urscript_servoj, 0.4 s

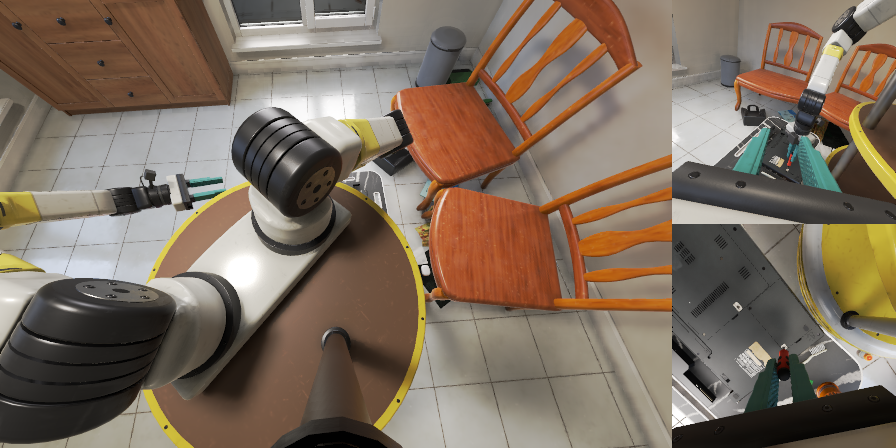R joints 94 108 31 106 34 -52 28, 264 -316 385, 0 0 -100, -32 95 0, 16. L joints 22 83 24 94 29 50 30, 456 -98 706, -39 -85 -34, -91 42 0, 40. Camera -100 -44 1375, 23 -28 -93, -77 -64 0
servoj([1.6488, 1.8914, 0.5469, 1.8439, 0.6010, -0.9114, 0.4962]) # right
rq_move(217) # right
servoj([0.3789, 1.4431, 0.4236, 1.6367, 0.5107, 0.8777, 0.5289]) # left
rq_move(162) # left

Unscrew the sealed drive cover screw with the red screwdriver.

servoj([1.6023, 1.8837, 0.5172, 1.8169, 0.5988, -0.8716, 0.5459]) # right
rq_move(254) # right
